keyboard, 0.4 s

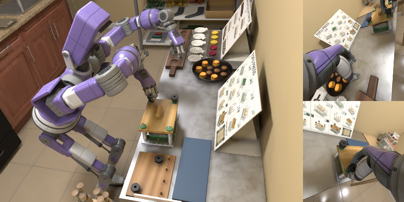R -85 799 973, 0 100 0, 57 0 -82, 29, tips 15 24 125, 24 68 126, 6 69 125, -10 44 55. L 64 785 1297, 0 100 -1, -52 1 85, 42, tips 15 -18 125, 23 -76 125, 6 -75 126, -10 -40 66. Base. Camera 936, -7 65 76, 99 10 0

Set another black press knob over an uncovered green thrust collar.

R> f2 e4 x15 thumb 0 -1 1 index 0 1 1 middle 0 1 0
